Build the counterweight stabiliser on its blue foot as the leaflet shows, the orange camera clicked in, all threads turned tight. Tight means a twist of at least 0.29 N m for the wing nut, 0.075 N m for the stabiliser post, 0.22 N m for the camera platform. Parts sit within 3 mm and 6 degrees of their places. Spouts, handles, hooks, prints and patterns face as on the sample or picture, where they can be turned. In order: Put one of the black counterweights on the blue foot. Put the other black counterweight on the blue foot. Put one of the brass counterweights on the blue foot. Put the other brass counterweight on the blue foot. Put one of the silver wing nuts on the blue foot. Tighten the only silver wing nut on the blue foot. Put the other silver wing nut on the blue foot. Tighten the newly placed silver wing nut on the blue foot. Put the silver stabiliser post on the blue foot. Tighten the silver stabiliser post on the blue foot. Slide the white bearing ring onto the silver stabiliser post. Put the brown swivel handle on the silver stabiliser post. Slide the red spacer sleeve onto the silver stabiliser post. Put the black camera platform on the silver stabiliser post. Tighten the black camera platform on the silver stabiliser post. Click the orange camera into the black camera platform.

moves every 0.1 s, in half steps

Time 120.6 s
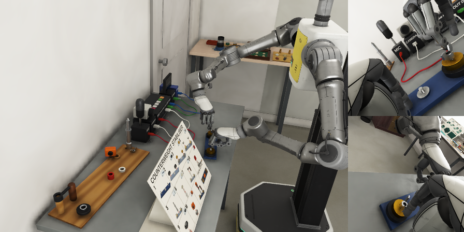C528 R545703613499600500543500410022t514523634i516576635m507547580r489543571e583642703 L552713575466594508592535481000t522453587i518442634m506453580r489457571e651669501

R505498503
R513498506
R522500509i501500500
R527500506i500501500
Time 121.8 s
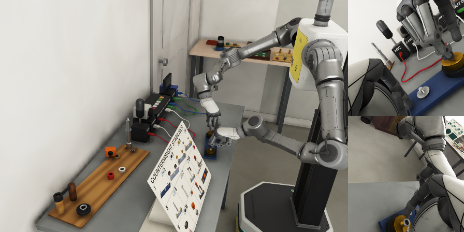C528 R552703607500600500544500410023t514523634i517577636m507547580r489543571e583644701 L552713575466594507592535481000t522453587i518442634m506453580r489457571e651669501

R474498488
R471498499i498502500
R473498508i498500499e490486491
R479500518i499498499
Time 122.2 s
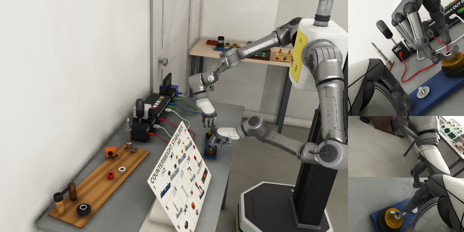C528 R546703606500600500544500410026t514523634i515584636m507547580r489543571e582642698 L552713575466594508592535481000t522453587i518442634m506453580r489457571e651669501

R484500525i500495499
R492500528i500494499
R501500528i501493499
R510500527i501493500
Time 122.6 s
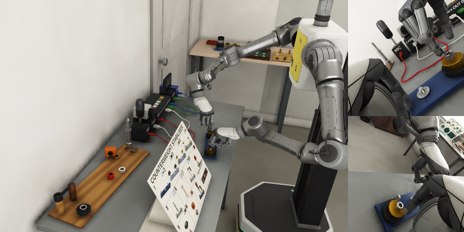C528 R544703611499600499544500410026t514523634i515582635m507547580r489543571e582642701 L552713575466594508592535481000t522453587i518442634m506453580r489457571e651669501

R518500523i501492500
R525500518
R530500509i501494499
R532500497i502496499
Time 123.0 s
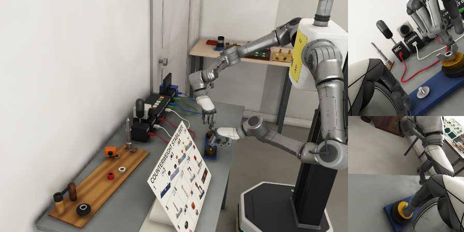C528 R548703614499600499543500410022t514523634i516575635m507547580r489543571e584643706 L552713575466594508592535481000t522453587i518442634m506453580r489457571e652669501

R529500489
R523500480i501501501
R516500475i500504501
R508502472i499506501
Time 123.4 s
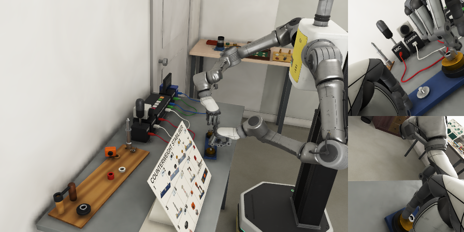C528 R553703611499600499544500410020t514523634i517571634m507547580r489543571e584644706 L552713575466594507592535481000t522453587i518442634m506453580r489457571e651669501

R497502472i499508501
R488500474i499509501
R480498479i499509501
R476498488
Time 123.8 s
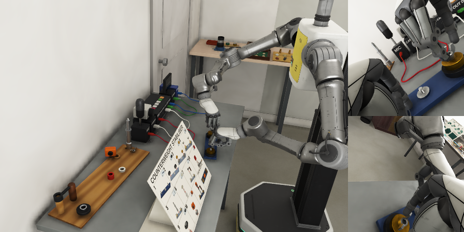C528 R551704606500600500544500410024t514523634i517579635m507547580r489543571e583644700 L552713575466594507592535481000t522453587i518442634m506453580r489457571e651669501

R471498499
R473500508i499500500
R478500516
Ri499497500
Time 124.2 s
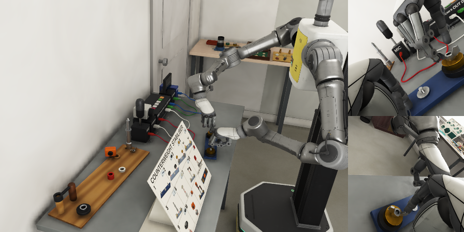C528 R545704607500600499544500410026t514523634i516583636m507547580r489543571e582643698 L552713575466594508592535481000t522453587i518442634m506453580r489457571e651669501

Ri499496500
R500500502i499494500
Ri500494500
Ri500493499
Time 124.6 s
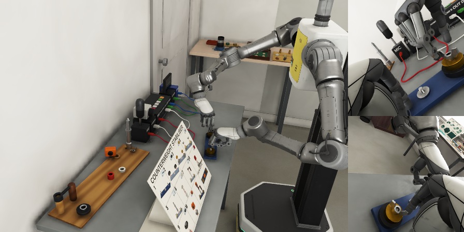C528 R545704607499600499544500410025t514523634i515581636m507547580r489543571e582642698 L552713575466594508592535481000t522453587i518442634m506453580r489457571e651669501

Ri501494499
R501498504i501494499
R499498508i501494499
R498500512
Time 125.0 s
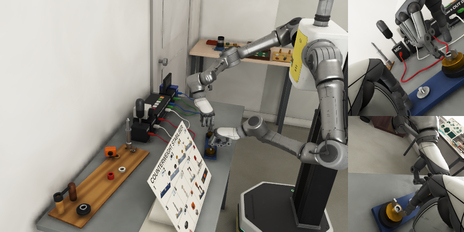C528 R545704608499600500544500410024t514523634i516579636m507547580r489543571e582642699 L552713575466594508592535481000t522453587i518442634m506453580r489457571e651669501

R498500514
R498498514
R502498514
R504500513
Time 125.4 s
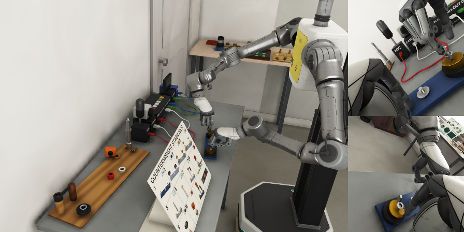C528 R544704610499600500544500410023t514523634i516578635m507547580r489543571e582642701 L552713575466594508592535481000t522453587i518442634m506453580r489457571e651669501

R504500513
R506500511
R510500511
R512500510i501496500
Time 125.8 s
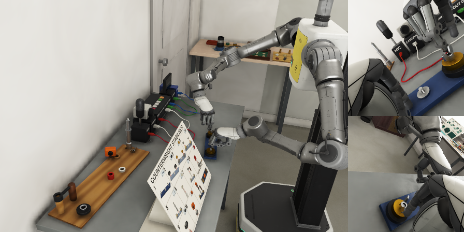C528 R545704612499600499544500410023t514523634i516577635m507547580r489543571e583643703 L552713575466594508592535481000t522453587i518442634m506453580r489457571e651669501

R511498508i501497500
R513498506i501498500
R513500504e499496508
R514500502i501500500
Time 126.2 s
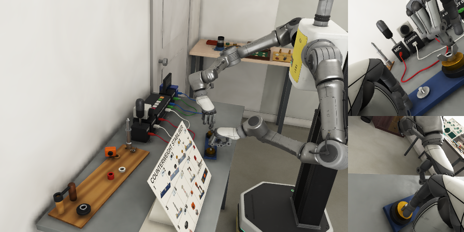C528 R547704614499600500543500410022t514523634i516575635m507547580r489543571e583643706 L552713575466594508592535481000t522453587i518442634m506453580r489457571e651669501

R514500502i500501500
R514500500i500502501
R513500496i500503501
R513500494i500504501
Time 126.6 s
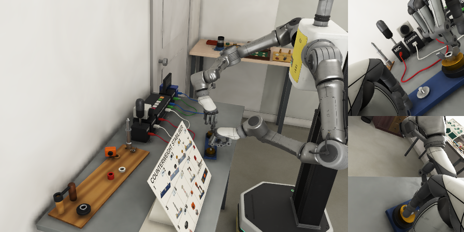C528 R550704614499600500543500410021t514523634i516574635m507547580r489543571e584643707 L552713575466594507592535481000t522453587i518442634m506453580r489457571e651669501

R513500494i500505500
R511500492
R510500488i500506500
R510500486
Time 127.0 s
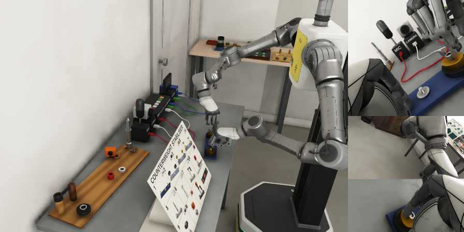C528 R552704612499600500543500410022t514523634i517575635m507547580r489543571e584644706 L552713575466594507592535481000t522453587i518442634m506453580r489457571e651669501

R508500487i500506501
R504500487i499506501
R502500488
R500500486i499505500
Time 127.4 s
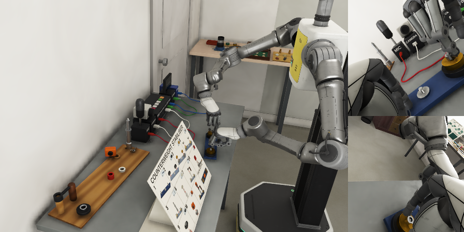C528 R552704610500600500544500410023t514523634i517578636m507547580r489543571e584644705 L552713575466594507592535481000t522453587i518442634m506453580r489457571e651669501

R500500486i499505500
R496500487
R494498489
R492498491i499502500
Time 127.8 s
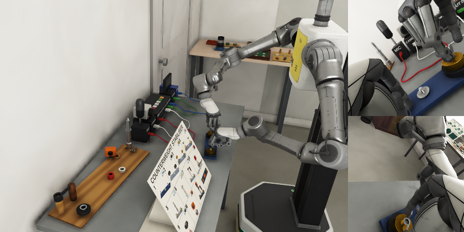C528 R552704607500600500544500410025t514523634i517581636m507547580r489543571e583644702 L552713575466594507592535481000t522453587i518442634m506453580r489457571e651669501

R492498491i499501500
R491500493
R489500496i499500500
R489498496i499499500
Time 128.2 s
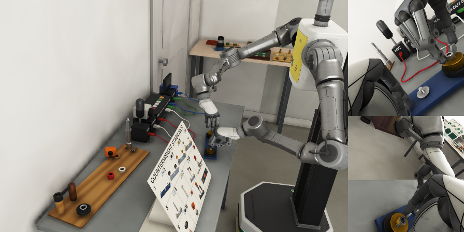C528 R550704606500600500544500410025t514523634i516581636m507547580r489543571e583644700 L552713575466594507592535481000t522453587i518442634m506453580r489457571e651669501

R488498498
R486500500i499498500
R488500504i499497500
R488500504
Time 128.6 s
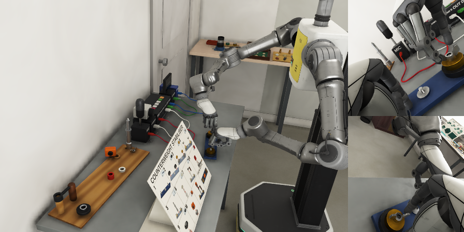C528 R548704606500600500544500410025t514523634i516581636m507547580r489543571e582643698 L552713575466594508592535481000t522453587i518442634m506453580r489457571e651669501

R489500506i499496500
R489500508i499495499
R489498510i500494499
R490498512i500492499
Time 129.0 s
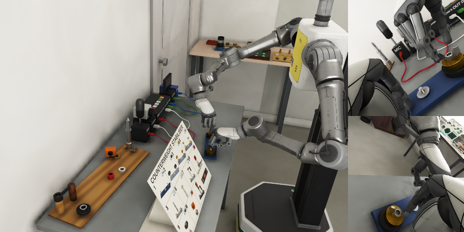C528 R546704606500600499544500410026t514523634i515583636m507547580r489543571e582643698 L552713575466594508592535481000t522453587i518442634m506453580r489457571e651669501

R490500514i500491499
R500500502500500500500i500490499
R504500497i501488498
Ri501488498
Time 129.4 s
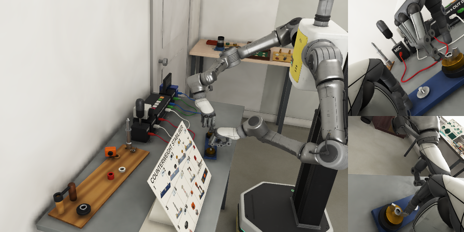C528 R546704607500600499544500410025t514523634i515580636m507547580r489543571e582643698 L552713575466594508592535481000t522453587i518442634m506453580r489457571e651669501

Ri501490498
Ri501490498
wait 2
R501494504
R504490501i501490498
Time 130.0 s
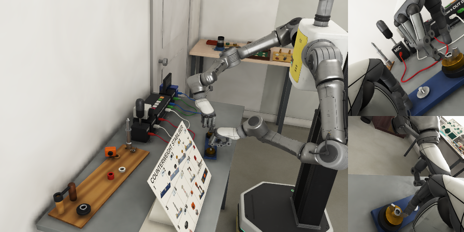C528 R546704606500600499544500410024t514523634i516579635m507547580r489543571e582643698 L552713575466594508592535481000t522453587i518442634m506453580r489457571e651669501

R504482499
R504474501
R515474495i501492499
R534484486i500502501
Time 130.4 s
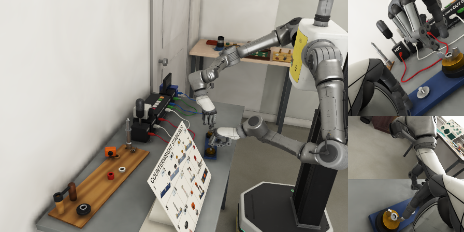C528 R547699606500600499544500410019t514523634i517570634m507547580r489543571e581641699 L552713575466594507592535481000t522453587i518442634m506453580r489457571e651669501

R534492486i499507502
R517498493i499507501
hold
Ri500502500
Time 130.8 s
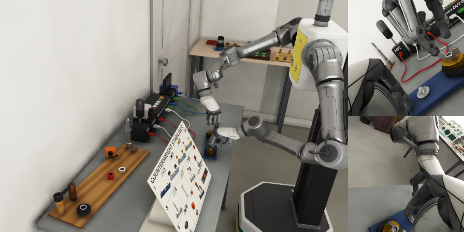C528 R551699604500600500544500410023t514523634i516577635m507547580r489543571e582642700 L552713575466594508592535481000t522453587i518442634m506453580r489457571e651669501

Rt500503499
Rt501506500i500496501
R502504500i500496500
R502506500t501504500i500495500
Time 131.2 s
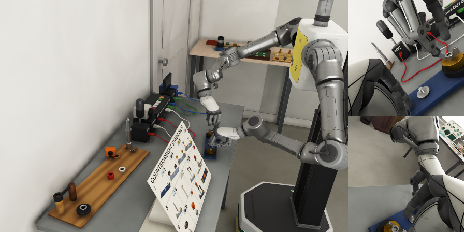C528 R551699604500600500544500410016t515529634i516574636m507547580r489543571e582642699 L552713575466594508592535481000t522453587i518442634m506453580r489457571e651669501

R502508500i500496499
R500512500t501513496i502485496m500500498r500500498
R500522500t500501500i500498500m499500500r499500500
R500522502t500505499i500496499m500500499r500500499
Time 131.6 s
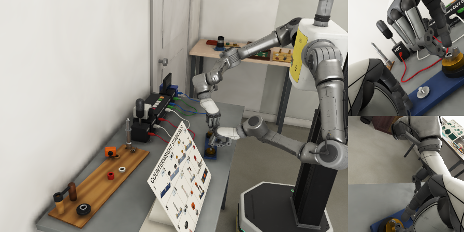C528 R551703603500600499544500410006t516535633i517567634m506547579r489543571e582643699 L552713575466594508592535481000t522453587i518442634m506453580r489457571e651669501

R502518502t499493502i499506502m500500501r500500501
R502510500t500501500i500499500
Rt499497501i499503501
hold
hold
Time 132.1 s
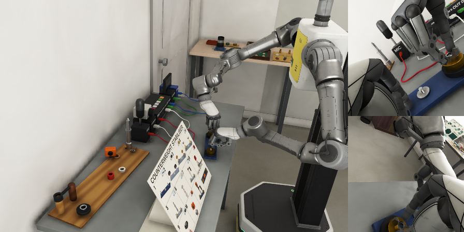C528 R551705603500600499544500410010t516532634i517569635m507547580r489543571e583645698 L552713575466594508592535481000t522453587i518442634m506453580r489457571e651669501

R500498502500516500500t500502500i500499500
R500498502500538500500t500504499i500497499
R502500502500566500500t501517495i502484495m500500498r500500498
R502502502500588500500t500501500i500498500m500500501r501500500
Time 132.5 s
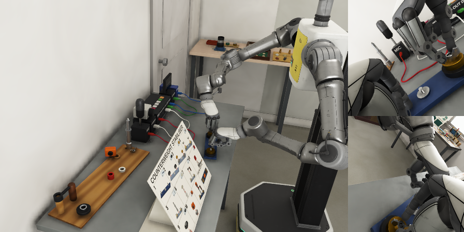C528 R551705604500600500527500404006t516535634i517567635m507547580r489543571e586648703 L552713575466594508592535481000t522453587i518442634m506453580r489457571e651669501

R504500499500600500500t499502500i500499500m500500499r500500499
R504502499498604500500t499500500m500500499r500500499e575594502
R502500500498604502500t500504499i500497499m500500497r500500498
R502500500500606502500t500505499
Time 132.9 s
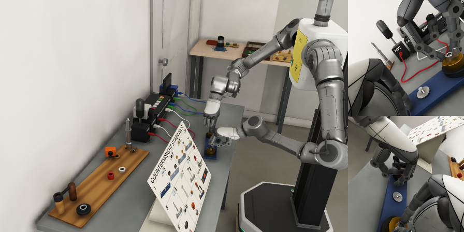C528 R551705604501600500450500414003t516537633i517564634m507547578r489544569e599665705 L552713575466594507592535481000t522453587i518442634m506453580r489457571e651669501

R502500498500606502500t500507498i500496499m500500498r500501498
R502500498500602502500t501509498i501495499m500500497r500501498
R502500500500584502500t501510497i501494498m500500497r500501497
R502500500502562502500t501512497i501492498m500500497r500500497
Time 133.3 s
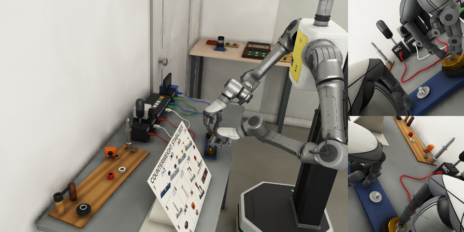C528 R551705604500600499406500465004t516535634i518563634m507547575r489545567e613678690 L552713575466594507592535481000t522453587i518443634m506453580r489457571e651669501

R502500498502534502500t501513496i500491497m500500497r500500497
R500500500502514500500t501513496i500492497m500500497r500501497
R500500500t501510497i499495498m500500497r500501497
Rt501508498i499498499m500501497
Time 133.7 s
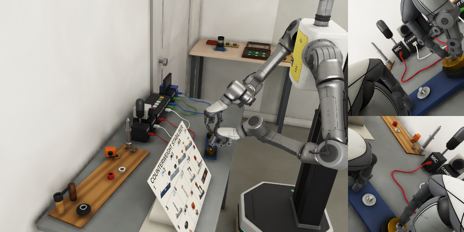C528 R552705604500600499402500479005t516533634i519562634m507547571r489545563e615679685 L552713575466594507592535481000t522453587i518443634m506453580r489457571e651669501

R500500500500506502500t501507498i499500500m500501499
R500500500500520502500m500500501r500500501 Li502515493
R500500500500530500500r500500502e496498476
R500500500500524500500t501510498i499499500
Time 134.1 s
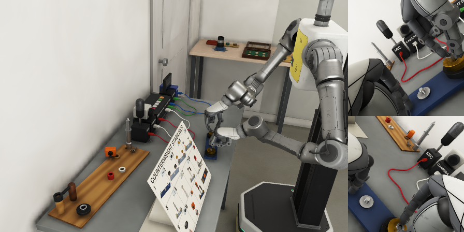C528 R552705604500600499401500489006t515532634i519561634m507548571r489545563e615680682 L552713575466594507592535481000t522453587i518444634m506453580r489457571e651669501

R498500500502512500500t501511497i499498499r499500500
Rt501512497i499498499m500501498r500501498
Rt501511498i498499500
R498500500500502502500t501511498i499500500m500500499r500500499
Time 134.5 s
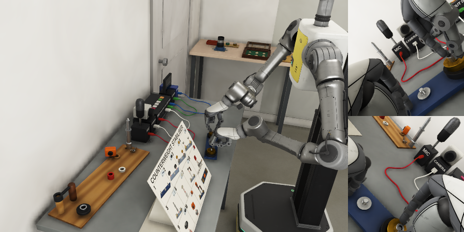C528 R552705604500600500400500493007t515531635i519560634m507548570r489546562e615679682 L552713575466594507592534481000t522453587i518445633m506453580r489457571e651669501

R498498502500490500500t501508498i499503500m500500502r500499502
R499496504500476500500t500502499i498509501m500500505r500498506
R498496502500470500500t500497499i498512501m500497507r500497508e483490535
R498494502500472500500i498510502m500499508r500498507
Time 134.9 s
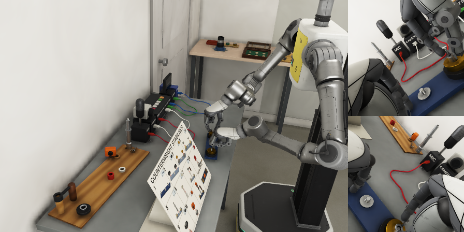C528 R552704604500600500402500481010t515531634i518566635m507548573r489544566e613678686 L552713575466594507592534481000t522453587i518445633m506453580r489457571e651669501

R500486502500482500500t499497500
R500476502i499502500m500500503
R502468500m500500502 Li502512495
R502466500
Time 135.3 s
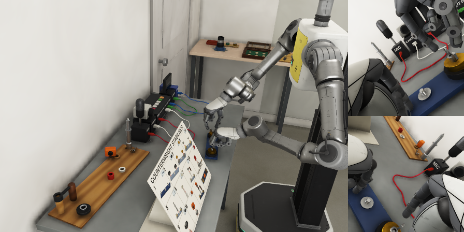C528 R551700604500600500404500471016t515528634i516574635m507546580r489543571e610677688 L552713575467594508592534481000t522453587i519447632m506453580r489457571e651669501

R502476500
R500490502
Ri500499500
hold
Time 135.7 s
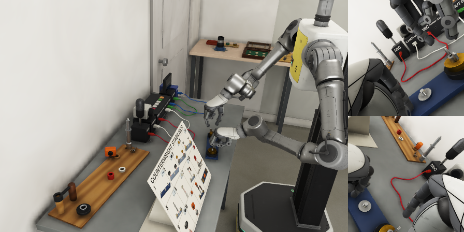C528 R552697604500600500404500471016t515528634i516574635m507547581r489543571e609676688 L552713575467594508592534481000t522453587i519448632m506453580r489457571e651669501

hold
hold
Rt501504500i500504501m500500501
Rt503519499i499526499m499503520r500499509
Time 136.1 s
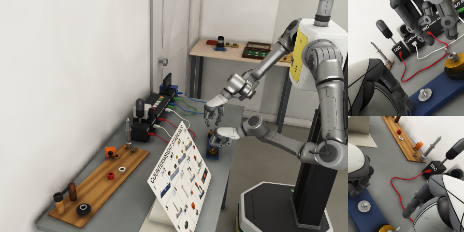C528 R552697604500600500404500471016t515529634i516574636m507547581r489543571e609676688 L552713575467594508592534481000t522453587i519449631m506453580r489457571e651668501

Rt508546490i502554490m496538551r498512539
Rt513564474i506566476m493595542r494559557
Rt512555470i509548476m499610506r492605528
Rt508533476i510526480m502577477r494598491 Li501505498
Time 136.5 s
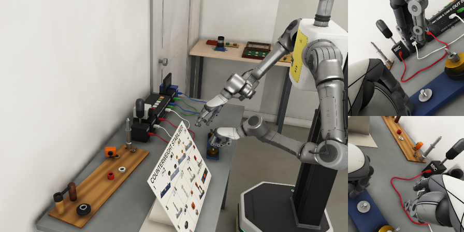C528 R552697604500600500404500471033t527591614i522643616m501635632r483602632e609676688 L552713575467594508592534481000t522453587i519450631m506453580r489457571e651668501

Rt502508493i507508493m504520488r499545483 Li501507497
Rt500500499i502497503m501500500r500511491 Li501509496
Rt498492502i493472522m499475514r501489508 Li501504498
Rt497477497i489437529m499422512r502449518 Li501508497
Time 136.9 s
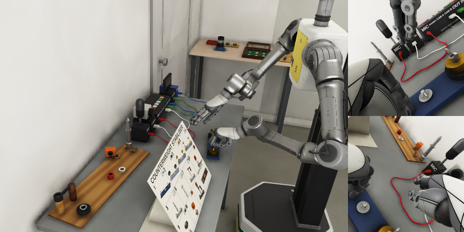C528 R552697604500600500404500471032t529599605i525643617m504652622r482647614e609676688 L553713575467594508592534481000t522453587i519451630m506453580r489457571e651668501

Rt494458487i493416519m502397474r506406494 Li501508496
Rt494455482i499431504m503424452r507412453 Li501507497
Rt498475482i502463497m503470455r504452447 Li500503499
Ri501486497r502489469
